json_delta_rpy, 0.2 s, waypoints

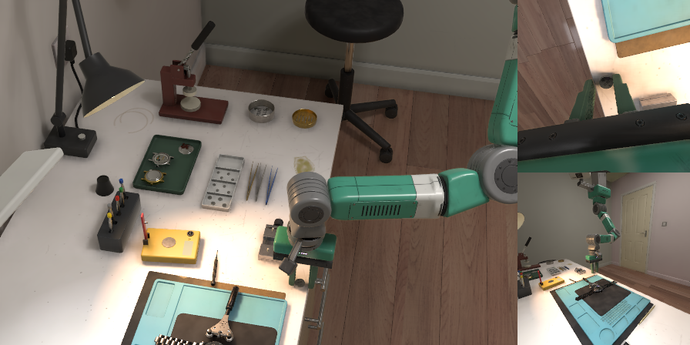R 351 347 13, 1 0 -100, 100 1 1, 27. Base. Camera 247 1316 1230, 14 -71 -69, -98 -20 1

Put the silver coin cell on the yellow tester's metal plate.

{"arm": {"position": {"x": -10.8, "y": 0.3, "z": 0.0}, "rotation": {"roll": -0.1, "pitch": 0.1, "yaw": -0.2}}}
